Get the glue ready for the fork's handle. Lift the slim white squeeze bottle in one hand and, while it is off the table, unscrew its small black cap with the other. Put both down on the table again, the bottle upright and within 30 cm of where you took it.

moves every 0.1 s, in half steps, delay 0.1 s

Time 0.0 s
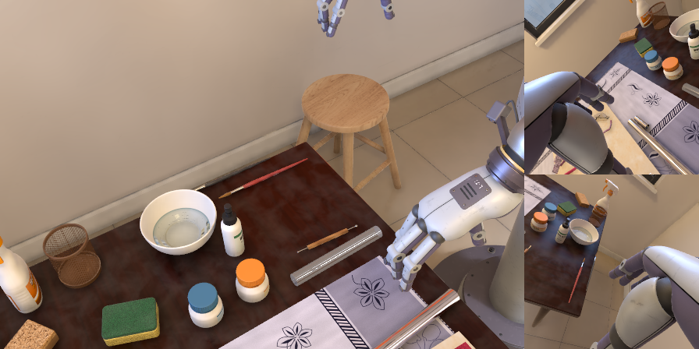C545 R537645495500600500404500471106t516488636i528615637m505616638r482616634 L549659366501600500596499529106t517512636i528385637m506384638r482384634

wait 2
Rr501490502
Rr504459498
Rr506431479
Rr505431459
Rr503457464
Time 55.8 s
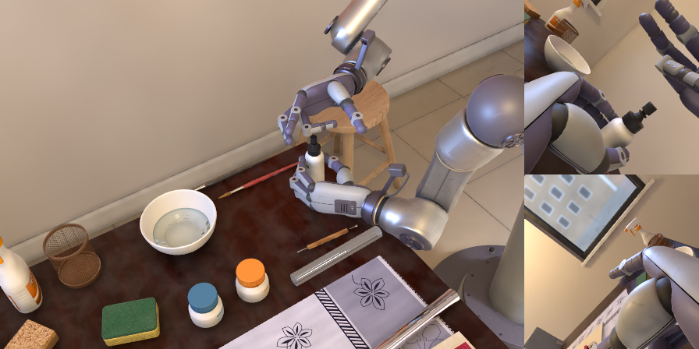C545 R516663438505506400400500495106t517491636i528613638m505614638r489531588 L512698451471511595596500529029t517474636i524428638m505428638r486428634

R497494515519500501500t500512500i499489500m500489500
R497494515523498502500t500511500i499489500m500488500
R495496516528498503500t500513500i499490500m500488500
R495496516530498502500t500515500i499490500m500488500
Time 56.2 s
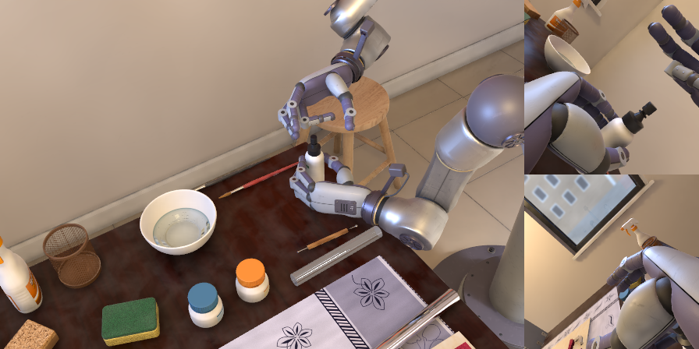C545 R515663441505520402400499494075t517508637i527599638m506599638r489531588 L512698451471511595596500529029t517474636i524428638m506428638r486428634

R497496515530498502500t500512500i499490500m500488500
R498498513532498504500t500509500i499490500m500488500
R497498510532500504500t500508500i499489500m500488500
R496498509530500502500t500508500i499488500m500488500
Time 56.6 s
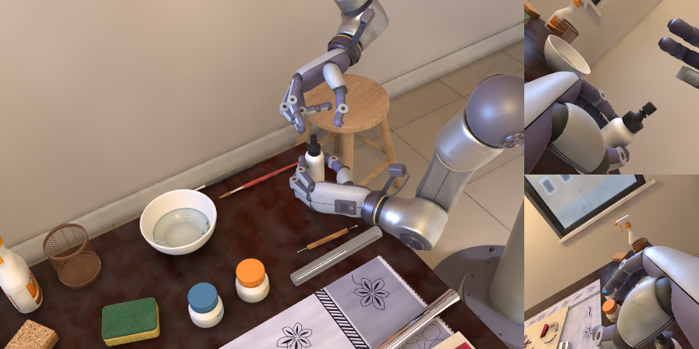C545 R514663445506543410400499493047t517522637i526586638m505584638r489531588 L512698451471511595596500529029t517474636i524428638m506428638r486428634

R497500510530498502500t500499500i500497500m500499500
R499502509532498504500t500508498i500494498m500495498r500499498
R497502508532500504500t500501500i500496500m500497500r500500499
R497502508532500504500t500503500i499494500m500495500r500500501
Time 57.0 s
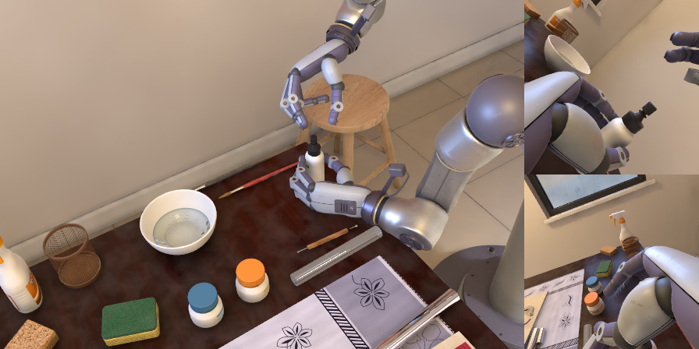C545 R513664447506562422400498492032t517528636i525578638m505577637r489530588 L512698451471511595596500529029t517474636i524428638m506428638r486428634

R498502506532500504500t500501501r500500501
R499504504532498504500t501509498i500496499m500496499r500500499
R498506503532498504500t502522494i499490497m500489496r500499495
R498508503530500502500t500499500i500499500m500500501r500501500
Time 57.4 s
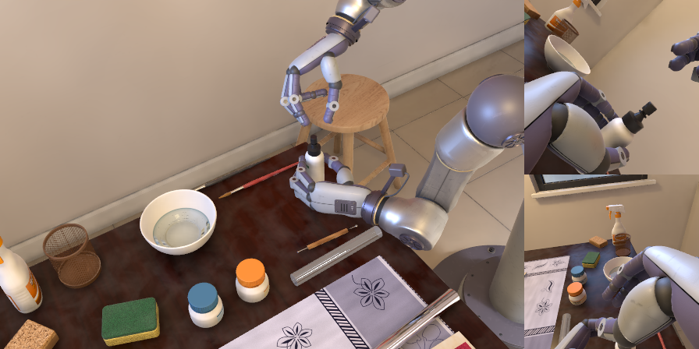C545 R512665449505578438401498490021t517534636i524572638m506572637r489530588 L512698451471511595596500529029t517474636i524428638m506428638r486428634

R499506502530500502500i500502501m500503501r500500502
R498506503532500504500
R498506503532500504500r500500501
R497508500532498504500i500501500 Lt499468489i499519494
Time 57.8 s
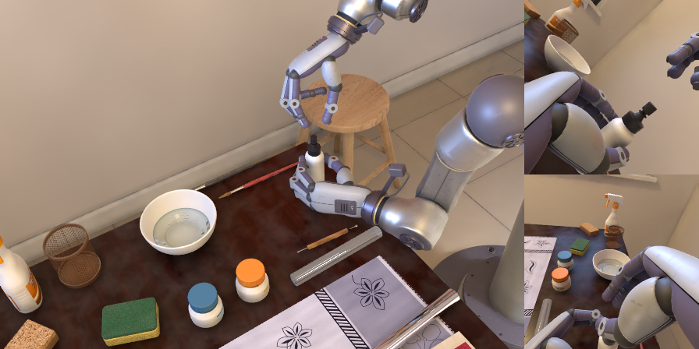C545 R512667451503591458401499489024t517531637i524572638m505572638r489530588 L512698451471511595596500529029t517474636i524428638m506428638r486428634

R497508500529498504500
R497510500529498504500
R498512499529498504500
R500514497529500504500
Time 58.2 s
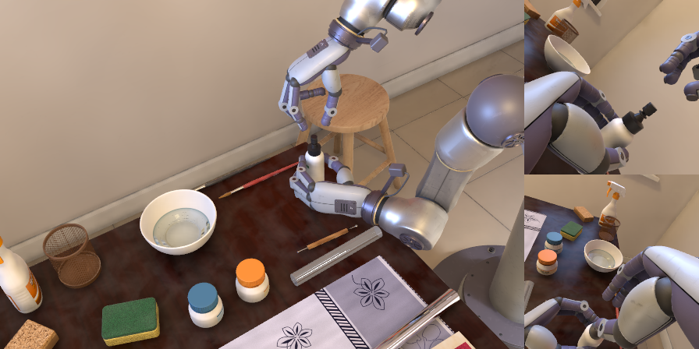C545 R512669451501598480401499487026t517530637i524573638m505572638r489531588 L512698451471511595596500529029t516474636i524428638m505428638r486428634

R501514498526500502500
R501514496522498501500
R498518499514498501500
R500520500507500500500
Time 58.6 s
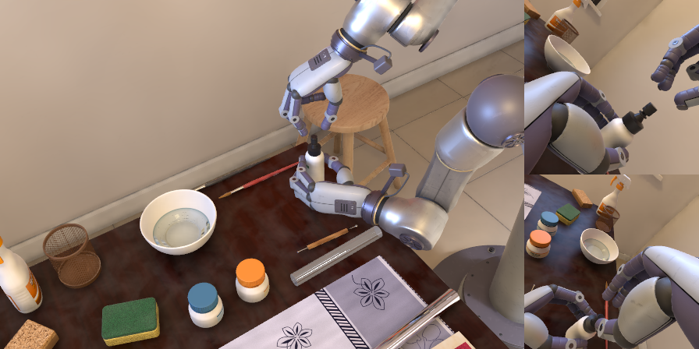C545 R512672452500600498401500486026t517530637i524573638m505572638r489531588 L512698451471511595596500529029t516474636i524428638m505428638r486428634

hold
R501504498
R500500500
hold
Rt500501500
R500506503t500505499i500498499m500498499r500500499
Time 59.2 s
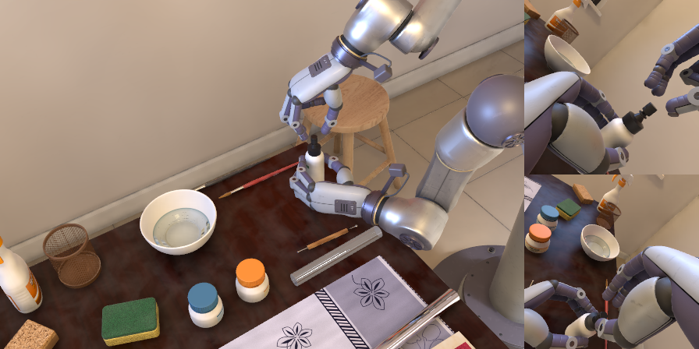C545 R512675452500600500401500487026t517530637i524573638m506572638r489531588 L512698451471511595596500529029t516474636i524428638m506428638r486428634

R499512504503500500500t500502500i500498500m500498500r500500501
R499518504t500503500m500499500r500500499
R500522503t500500501r500500501
R500520503501500498500t500501500m500499500r500500499
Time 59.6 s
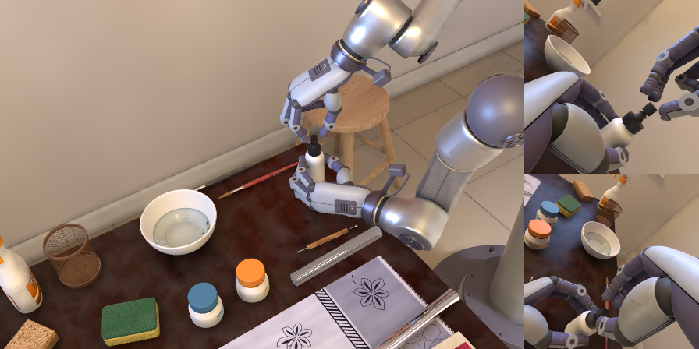C545 R512677452500600501401501487021t517533636i524571638m506571637r489531588 L512698451471511595596500529029t516474636i524428638m505428638r486428634

R500514500t500506498i500497499m500496499r500499497
Rt499500500i500499500m500499500r500500501
R500502500t500498500r500500501
Rt500499501i500499501m500499501 Lt501467489m500508497
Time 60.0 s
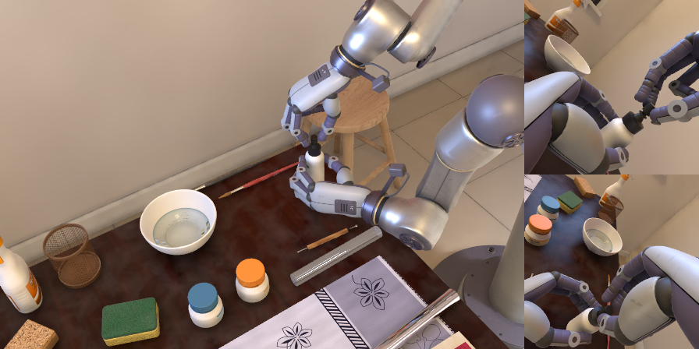C545 R512680453501600502401501487017t517536636i524569637m505569637r489530587 L512698451471511595596500529029t516474636i524428638m506428638r486428634

Rt500503500i500496500m500496500
Ri500495500m500496500
Rt500504500i499494500m500495500
Rt500503500i500495500m500496500
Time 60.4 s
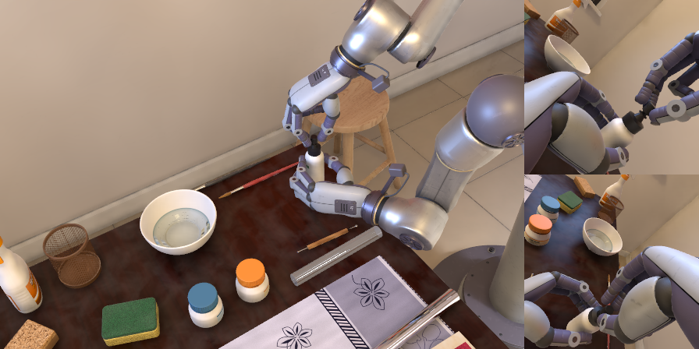C545 R512680453501600502401501487012t517537636i524565638m506566637r489530588 L512698451471511595596500529029t516474636i524428638m505428638r486428634

Rt500503501i499495500m500496501
Rt500498500i500496500m500496500
Rt500498500i500499500m500495500
Rm500494500
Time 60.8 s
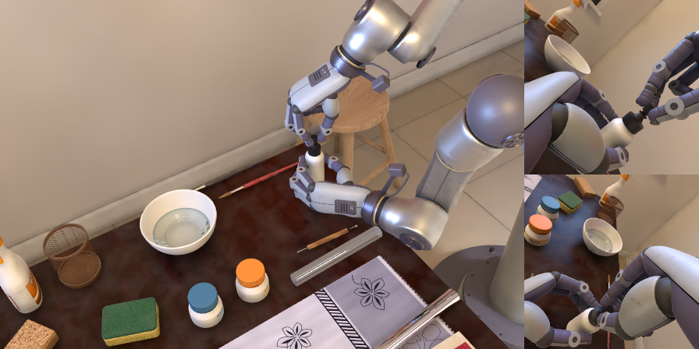C545 R512680453501600502401501487007t517537637i523561639m505561638r489530588 L512698451471511595596500529029t516474636i524429638m505428638r486428634

Rt500507499i500496499m500498499r500500499
Rt501512498i499494498m500498498r500499495
Rt500509498i500495498m500499498
Rt500508498i500495498m500497498r500499495
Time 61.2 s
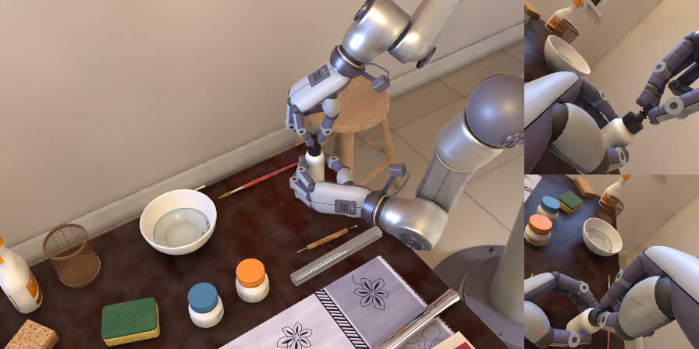C545 R512680453501600502401501487005t517539637i523561638m505560638r489530585 L512698451471511595596500529029t516474636i524428638m506428638r486428634

Rt500509497i500494498m500496498r500499495
Rr500499495
Rr500499495
Rr500499495
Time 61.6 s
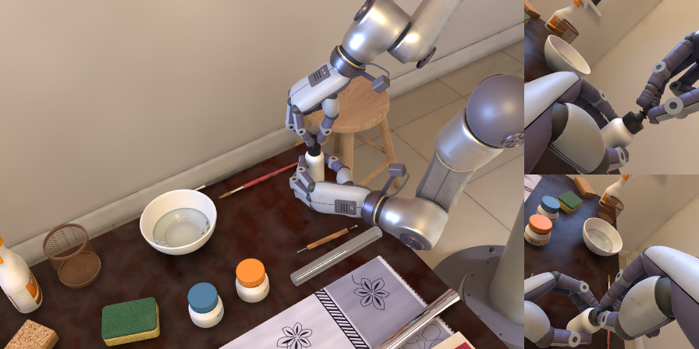C545 R512680453501600502401501487004t517539637i523561638m505560638r489529579 L512698451471511595596500529029t516474636i524428638m506428638r486428634

Rr500499495
Rr500500495
R500500500500496500500r500500495
R500500500500480500500
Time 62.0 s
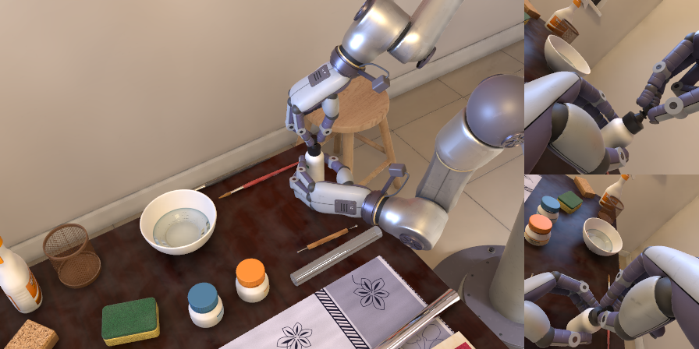C545 R512680453501600502401501486004t517539637i523561638m506560638r489528573 L512698451471511595596500529029t516474636i524428638m505428638r486428634

R502500501498464499500
R502500501498456499500
R500500500498454499500
R500500500498456499500
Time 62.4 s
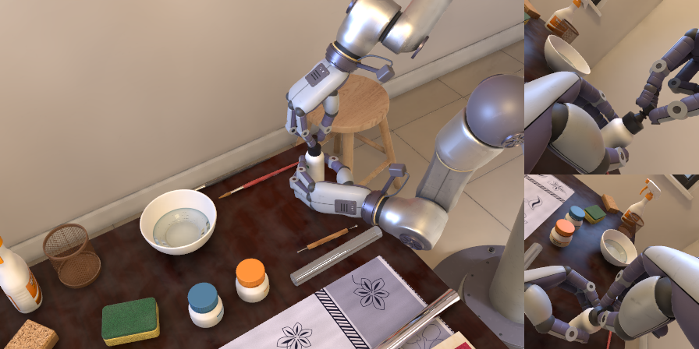C545 R512680453501600502408502460004t517539637i523561638m506559637r489528571 L512698451471511595596500529029t516474636i524429638m506428638r486428634

R500500500500458500500
R500500500500472500500
Rt498509497i499493497m500498499
hold
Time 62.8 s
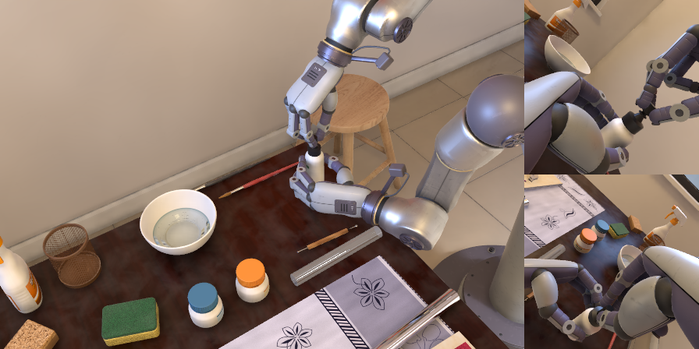C545 R512680453500600501421501439003t518540637i523561638m506558637r489528571 L512698451471511595596500529029t516474636i524428638m505428638r486428634

hold
Rt497511497i499491497 Lt502468489r500508497
Rt497512496m500497499
Ri499490497
Rt497512496
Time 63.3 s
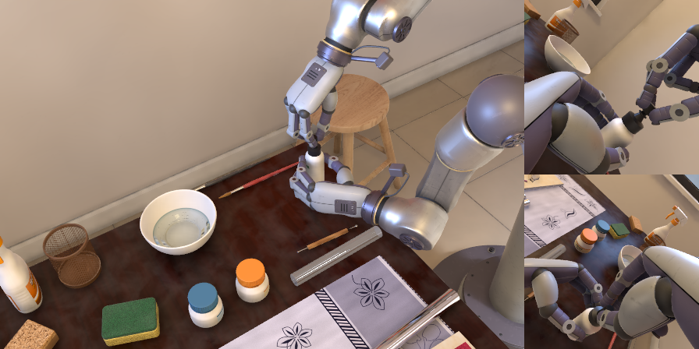C545 R512680453501600501421501439003t518540637i523561638m506558637r489528571 L512698451471511595596500529029t516474636i524428638m505428638r486428634

R502500501500496500500m500497498
R502500501501480498500
R500500500501464498500
R500502500498456499500
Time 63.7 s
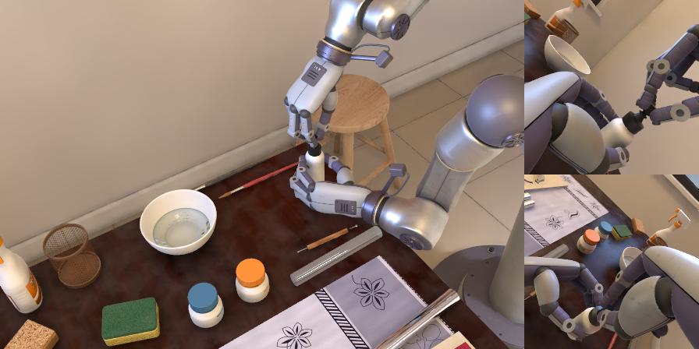C545 R512680453501600502425502434003t518541637i523561639m505558637r489528571 L512698451471511595596500529029t516474636i524429638m506428638r486429633

R502500501498456499500t496508498i499492497m500499500
R500500500498472499500t496508497
hold
Rt496508497
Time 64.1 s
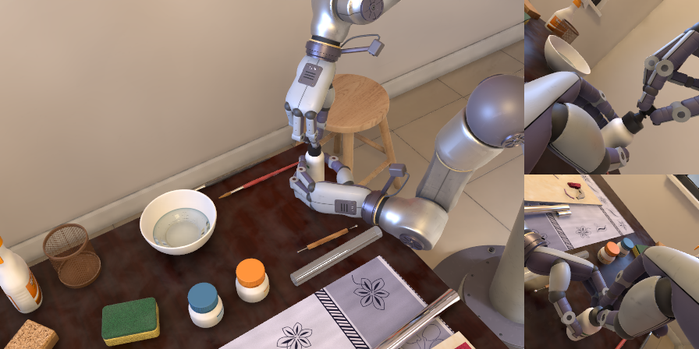C545 R512680453501600501446501416003t518540637i523561639m505558637r489528571 L512698451471511595596500529029t516474636i524429638m505428638r486429633

Rt496510497i499491497
Rt496511496i499491496m500498498
Rt497512496i499490496m500497498
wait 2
R500500500500480500500m500498499
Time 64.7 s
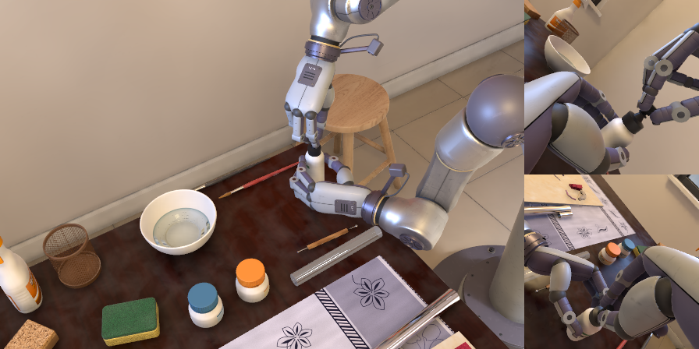C545 R512680453501600501446502416003t517541637i523561638m506558637r489528571 L512698451471510595596500529029t517474636i524429638m505428638r486429633

R502500501500464500500t497509497i499492497
R502500501500472500500t499503499i500497499m500499500
Rt500499500i500501500m500501500
Rt499499500m500502500
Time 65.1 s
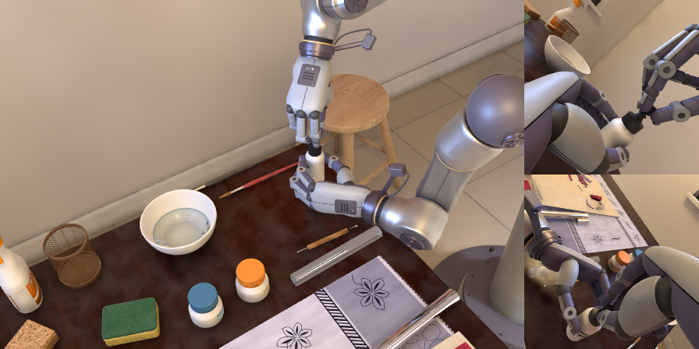C545 R512680453500600501462501407004t518540637i523562639m506558637r489528571 L512698451471511595596500529029t516474636i524429638m505428638r486429633

R501500498t499498500i500501500m500503500
Rt499498500i500501499m500504500
Rt499495500i501505499m500507500r500500503
R500500500m500508501r500501509
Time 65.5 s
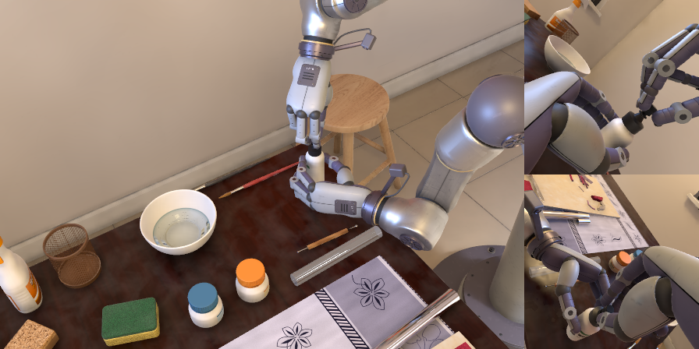C545 R512680453501600501462502407009t518537637i524564638m506562637r489528571 L512698451471510595596500529029t516474636i524429638m505428638r486429633

Rt499498500i500503500r500501512
Rm500502501r500501511
R500500500500506500500r500502509
R497500500500534500500t500501500
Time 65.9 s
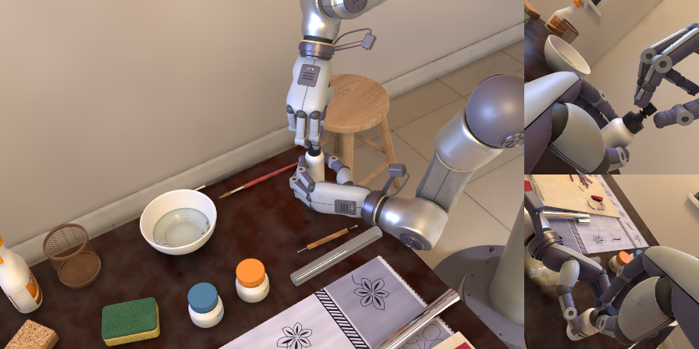C545 R512680453501600501462502408017t517534637i524568638m505568638r489529583 L512698451471511595596500529029t516474636i524429638m506428638r486429633

R499500502502562501500
R500498500502568501500r500501502
R500498500502564501500
R500498500502560504500
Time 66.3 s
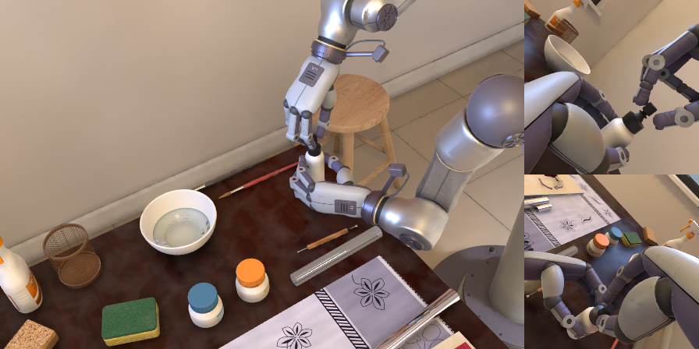C545 R512680453502600502427502431016t517535637i524568638m506568638r489531588 L512698451471511595596500529029t516474636i524429638m505428638r486429633

R500498497502560504500
R501498496500562503500
R500498497500562503500
R498498499500566503500
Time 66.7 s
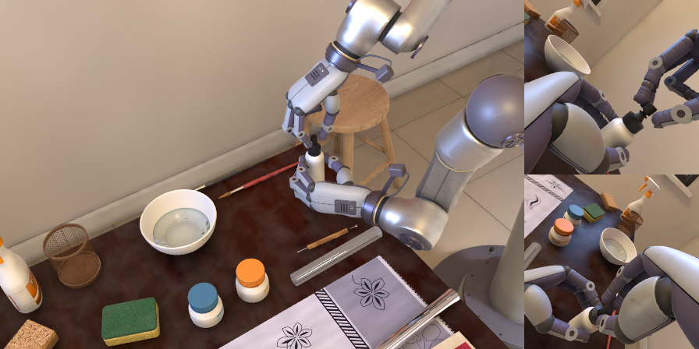C545 R512680453502600502404502471016t517535637i524568638m506568638r489531588 L512698451471511595596500529029t516474636i524429638m505428638r486429633

R497500500503578502500
R498498499503584502500
R500500497500580503500
R500500500500562503500
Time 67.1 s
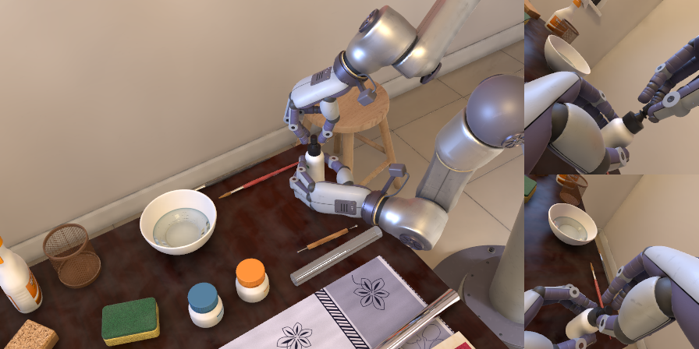C545 R511679453501600502404501528016t517535637i524568638m505568638r489531588 L512698451471511595596500529029t516474636i524429638m505428638r486429633

R503502500502536501500
hold
hold
Rt500504500i500496500m500496500
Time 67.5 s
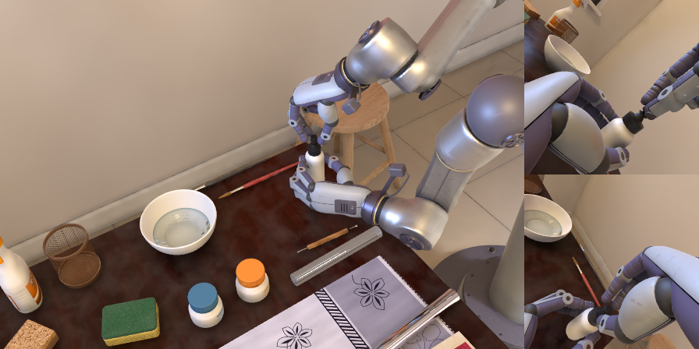C545 R512679453500600502413499549016t517535637i524568638m506568638r489531588 L512698451471511595596500529029t516474636i524429638m506428638r486429633

R500500500t500505500i499494500m500495500
Rt500505500m500494500
Rt500505500i499494500m500494500
Rt499500500i500499500m500494500
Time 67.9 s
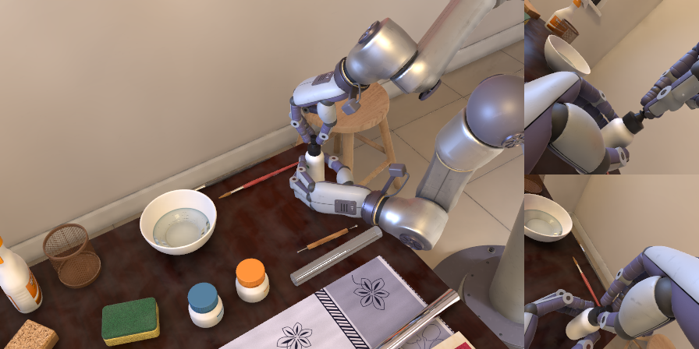C545 R512679453501600502413500549007t517539637i524564638m505562638r489531588 L512698451471511595596500529029t516474636i524429638m505428638r486429633

Rt500499499m500494499
Rt500506498i500496498m500498498r500500499
Rt501512497i499493498m500498498r500499495
R500500500500492500500t501511497i500494498m500499498
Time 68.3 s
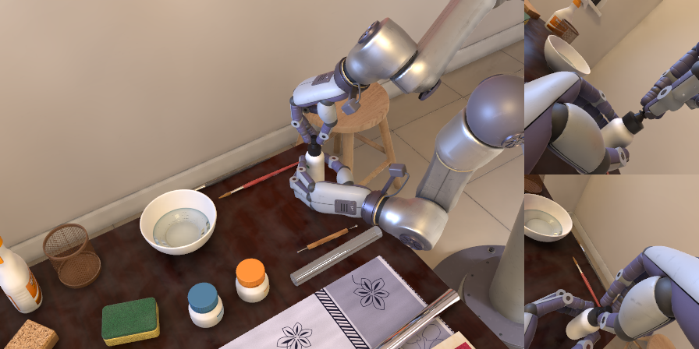C545 R512679453501600502413500549005t517539637i523562638m506559638r489531588 L512698451471511595596500529029t516474636i524429638m505428638r486429633

R500500500500464497500t501511497m500497498r500499495
R499500502500436497500i499493498m500496498r500499495
R499498502498418499500r500499495
R500498500497410498500t500512496i499491497m500496498r500499495
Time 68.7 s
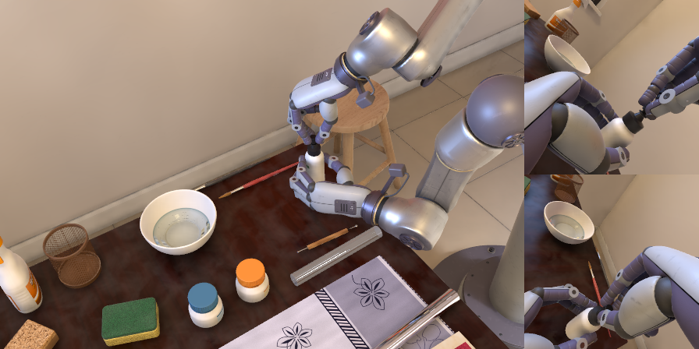C545 R512680453501600503401501517003t518541637i523563639m505559637r489530581 L512698451471511595596500529029t517474636i524428638m506428638r486429633

R500500500497422498500t499513495i499490496r500499495
R502498501497432500500r500499495
R502498501498438499500t497512496r500499495
R499498502497438498500t496511496i499489496r500500495
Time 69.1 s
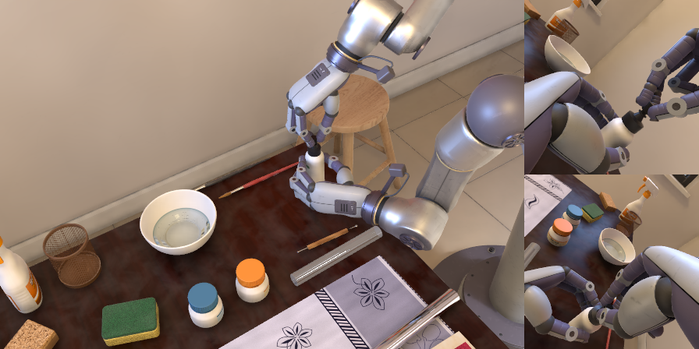C545 R512680453501600502408501461001t520543636i523564639m506558636r489528575 L512698451471510595596500529029t517474636i524429638m506428638r486429633

R498500499498438499500t495511496r500500496
R500498500498440499500
R501498498500436497500t494511496i499488496m500501501 Lt500467489m500507498r500507497
R501498498500428497500
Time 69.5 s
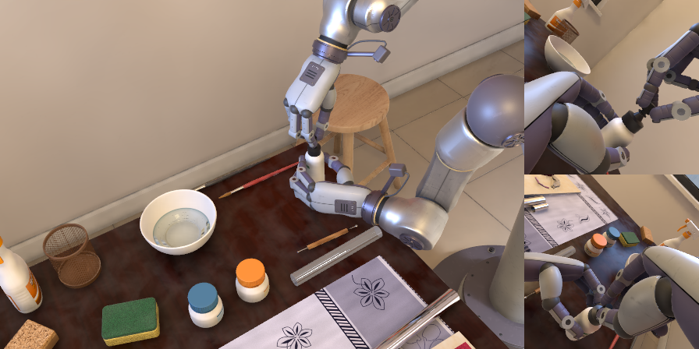C545 R512679453501600502435502424001t520543636i524564639m505556635r489528571 L512698451471510595596500529029t517474636i524429638m505428638r486429633

R503498500498444499500
R502498501498472499500
Rt497508497i499488495m500503501 Li499518494r500506498
Rt498506498i499488496m500504502
